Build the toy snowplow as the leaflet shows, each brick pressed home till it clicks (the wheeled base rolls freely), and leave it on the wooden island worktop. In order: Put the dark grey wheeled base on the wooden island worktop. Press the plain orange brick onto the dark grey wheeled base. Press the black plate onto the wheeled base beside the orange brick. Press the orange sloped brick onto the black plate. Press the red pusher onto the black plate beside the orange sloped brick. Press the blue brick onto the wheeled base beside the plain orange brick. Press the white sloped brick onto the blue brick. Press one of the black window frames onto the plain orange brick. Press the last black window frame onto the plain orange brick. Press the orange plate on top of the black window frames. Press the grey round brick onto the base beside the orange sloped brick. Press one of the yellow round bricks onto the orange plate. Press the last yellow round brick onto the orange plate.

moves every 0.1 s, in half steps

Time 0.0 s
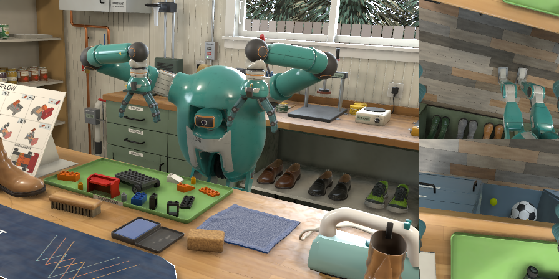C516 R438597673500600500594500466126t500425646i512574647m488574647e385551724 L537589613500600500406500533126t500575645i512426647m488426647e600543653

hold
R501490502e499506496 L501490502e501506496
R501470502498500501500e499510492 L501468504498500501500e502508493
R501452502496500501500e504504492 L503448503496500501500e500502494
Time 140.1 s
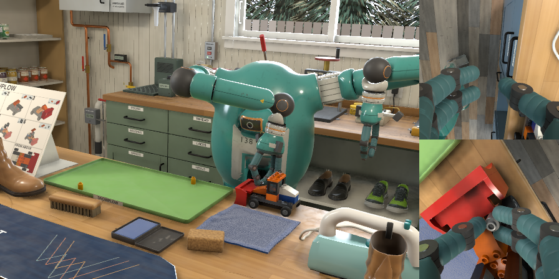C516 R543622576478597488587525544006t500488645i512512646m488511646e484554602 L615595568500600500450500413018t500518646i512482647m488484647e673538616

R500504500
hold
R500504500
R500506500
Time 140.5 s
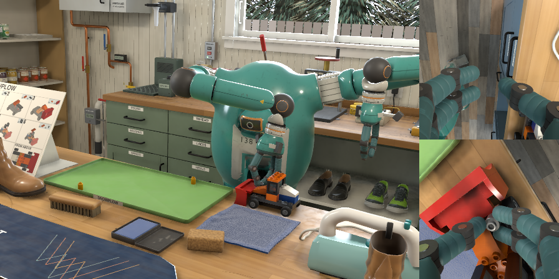C516 R543623576478597488587525544006t500488645i512511646m488511646e484555602 L615595568500600500450500413018t500518646i512482647m488484647e673538616

hold
hold
Rt500504499i500496499m500497499
R500502500t500501500i500499500m500499500
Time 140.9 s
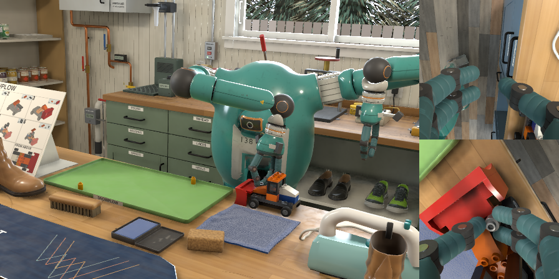C516 R543623576478597488587525544006t500488645i512511646m488511646e484555602 L615595568500600500450500413018t500518646i512482647m488484647e673538616

Rt500499500i500501500m500501500
Rt500498500i500502500m500502500
Rt500497500i500504500m500504500
R500500500i500503500m500503500
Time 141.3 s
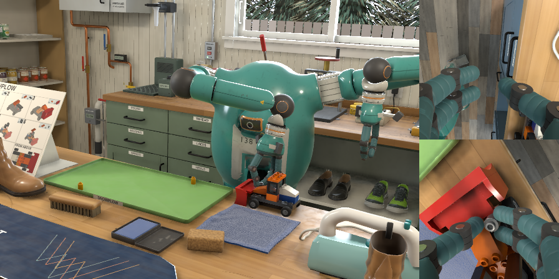C516 R543623576478597488587525544010t500486646i512513646m488513646e484555602 L614596568500600500450500413018t500518646i512482647m488484647e673538616

R500492500e500488500
R500482500
R500472500502500496500t500499499i500501500m500501500
R500468500505500492500t500505500i500497501m500497501
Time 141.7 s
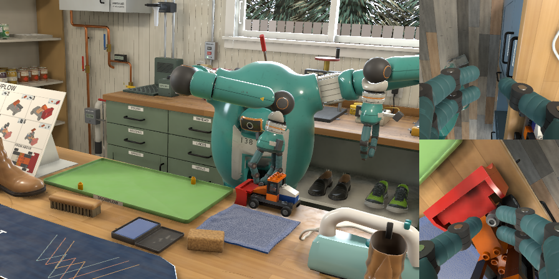C516 R543619576480597489587523544014t500484646i512515646m488515646e483552603 L615595568500600500450500413018t500518646i512482647m488484647e673538616

R500478500508500486500i500496501m500496501
R500492500512500478500
R500498500512500478500t500505500i500494500m500494500
R503500501510500482500t500505500i500494500m500494500
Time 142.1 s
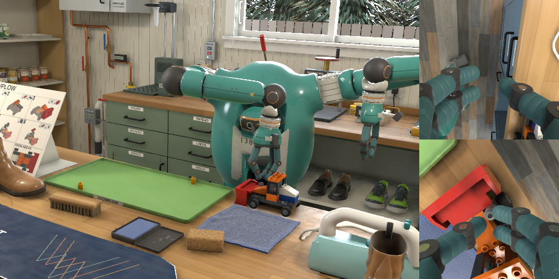C516 R543617576493600496589508545004t500489646i512511647m488511647e477554604 L614595568500600500450500413018t500518646i512482647m488484647e673538616

R503500501506500487500t500505500i500494500m500494500
R502500499505502492500t500502499i500497499m500498499
R500500500t500506498i500495498m500495498
Rt500509496i500492497m500492497
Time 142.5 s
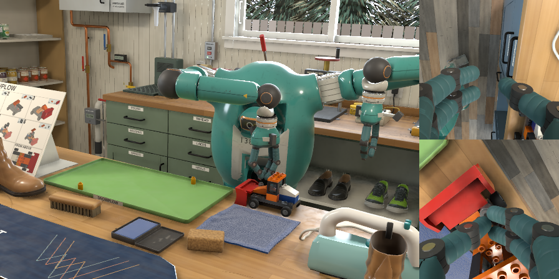C516 R544617576500600500590500544000t500494645i512506647m488506646e474556604 L615595568500600500450500413018t500518646i512482647m488484647e673538616

Rt500511495i500491496m500491496
Rt500506497i500494498m500494498
Rt500501500i500499500m500499500
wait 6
R500506500
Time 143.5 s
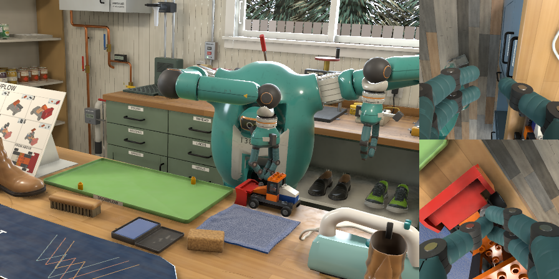C516 R544617576500600500590500544000t500495645i512504647m488504647e475556604 L615595568500600500450500413018t500518646i512482647m488484647e673538616

R499512498
R499512498
R500510500
R500510500
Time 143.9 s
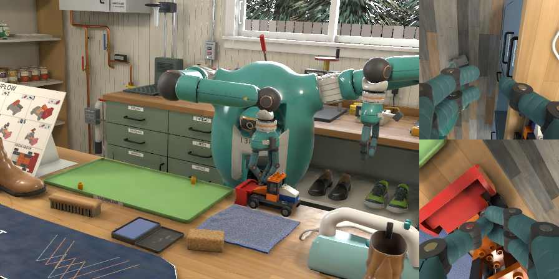C516 R544619576499600500590500544000t500495645i512504647m488504647e474557604 L614595568500600500450500413018t500518646i512482647m488484647e673538616

R500510500
R501510502t500504498i500496498m500496498
R501510502t500507497i500494497m500494497
Rt500507497
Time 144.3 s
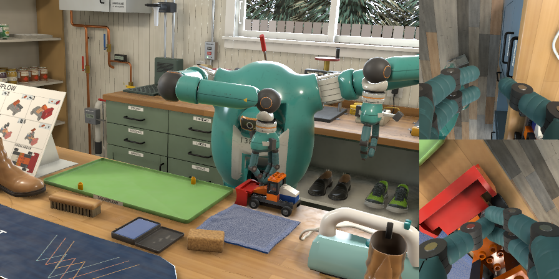C516 R544620576499600500590501544000t500497644i512504646m488504646e475558604 L614595568500600500450500413018t500518646i512482647m488484647e673538616

Rt500508496i500493497m500493497
hold
Ri500493497
Rt500508497i500493497m500493497
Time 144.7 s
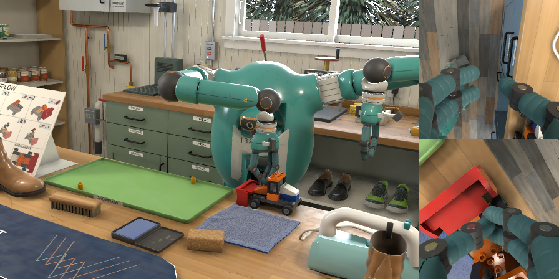C516 R544620576499600500590501544000t500497644i512503646m488504646e475558604 L614596568500600500450500413018t500518646i512482647m488484647e673538616

Rt500507496
Rm500494497
Ri500494497
hold
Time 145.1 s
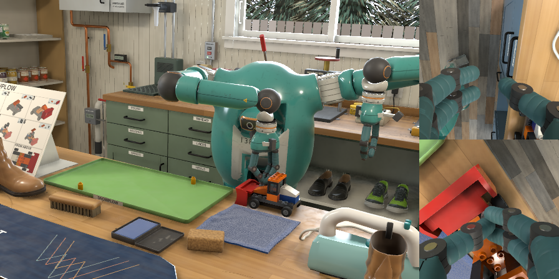C516 R544620576499600500590501544000t500497643i512503646m488503646e475558604 L614596568500600500450500413018t500518646i512482647m488484647e673538616

Rt500505497i500495497m500495497
R500502500t500498499i500502499m500502499
R499500498t500490501i500509501m500509501
Rt500486502i500512501m500512501
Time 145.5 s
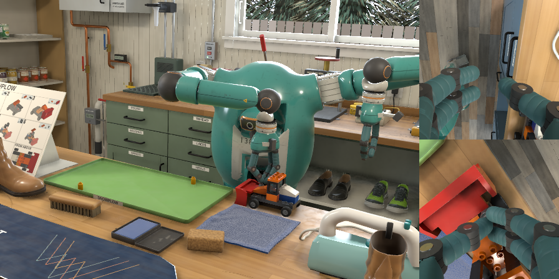C516 R544620576499600500590501544000t500493643i512507646m488507646e475558604 L615595568500600500450500413018t500518646i512482647m488484647e673538616

hold
Rt500494501m500506501
R500494500
R500482500
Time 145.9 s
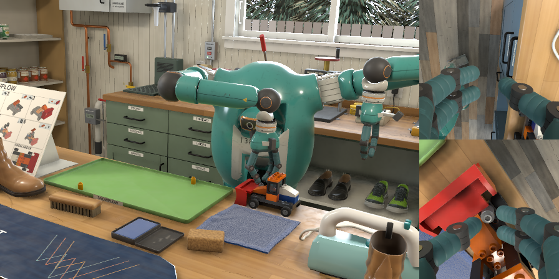C516 R544619576500600500590500544014t500484645i512515647m488515647e474558604 L614595568500600500450500413018t500518646i512482647m488484647e673538616

R500462500
R500436500t500501501i500499500m500499500e499460506
R484428508500502500500t500497501i500503500m500503500e484454512
R453446527500510500500
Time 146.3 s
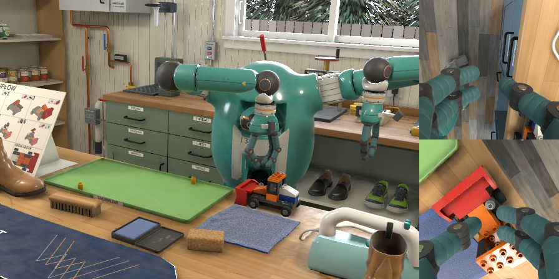C516 R541606577500600500590500543016t500483646i512516647m488516647e473550605 L615595568500600500450500413018t500518646i512482647m488484647e673538616

R434472537500528500500t500497500
R437488535500548500500i500501500
R440496533500562500500
R434500537503566501500e435486539
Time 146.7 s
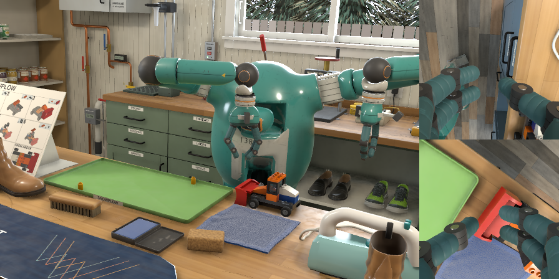C516 R527603585500600499600500506020t500481646i512518647m488518647e459547612 L615595568500600500450500413018t500518646i512482647m488484647e673538616

R421500543503566501500e425484550
R414498547501566502500e421486559
R416502546501566502500e426490563
R427504541500566500500e436490564
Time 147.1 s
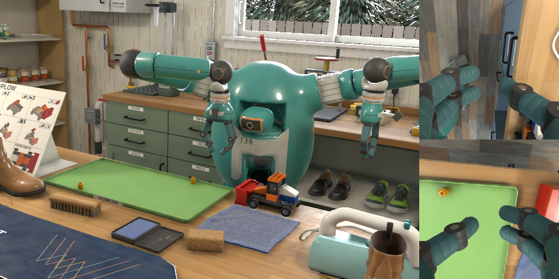C516 R509603595500600499590500457020t500481646i512518647m488518647e442544624 L614595568500600500450500413018t500518646i512482647m488484647e673538616

R437508535502564499500
R445512530503562501500
R450524526501548502500
R449544527501524502500
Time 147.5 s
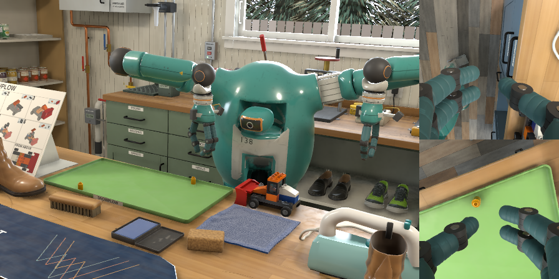C516 R496608602500600500566500425020t500481646i512518647m488518647e431544636 L615595568500600500450500413018t500518646i512482647m488484647e673538616

R458550524
R478542514500500500500
R493526504
R500512500
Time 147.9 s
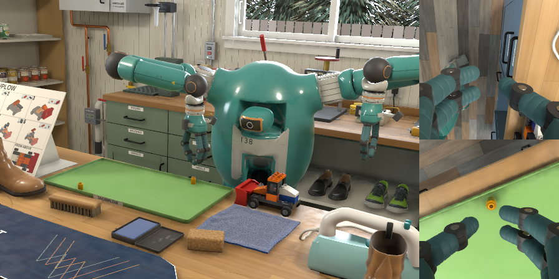C516 R492615605500600500565500424020t500481646i512518647m488518647e427548641 L614595568500600500450500413018t500518646i512482647m488484647e673538616

hold
hold
hold
R500508500
R499520498
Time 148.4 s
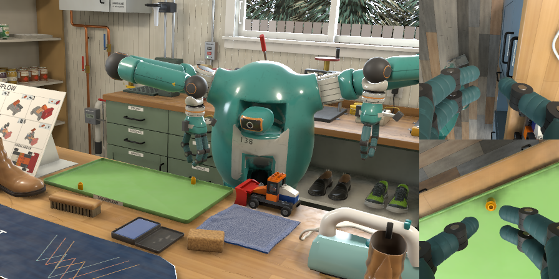C516 R492617605500600500566500424020t500481646i512518647m488518647e427548641 L615595568500600500450500413018t500518646i512482647m488484647e673538616

R499536498
R499548498
R500548500e500518493
R500540500
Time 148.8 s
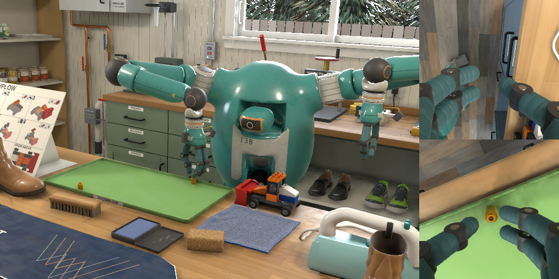C516 R492627604500600500566500424020t500481646i512518647m488518647e427553640 L614595568500600500450500413018t500518646i512482647m488484647e673538616

R500528500
R500518500
R500510500
hold
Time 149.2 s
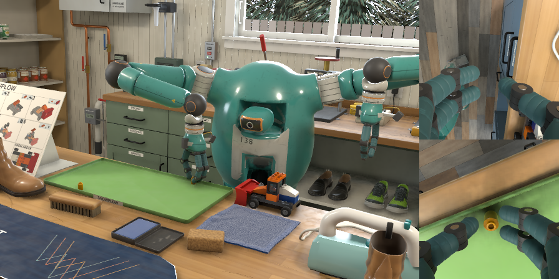C516 R492630604500600500566500424020t500481646i512518647m488518647e427555639 L614595568500600500450500413018t500518646i512482647m488484647e673538616

hold
Rt500505500i500496500m500495500
Ri500495500m500494500
Rt500505500i500495500
Rt500506500i500495500m500494500
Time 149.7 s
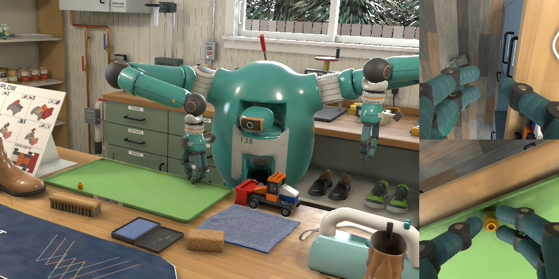C516 R492630604500600500566500424012t500485646i512514647m488514647e427555639 L615595568500600500450500413018t500518646i512482647m488484647e673538616

Rt500505500i500495500m500494500
Rt500503500i500495500m500494500
Rt500502499i500499500m500498499
Rt500505498i500498499m500496498
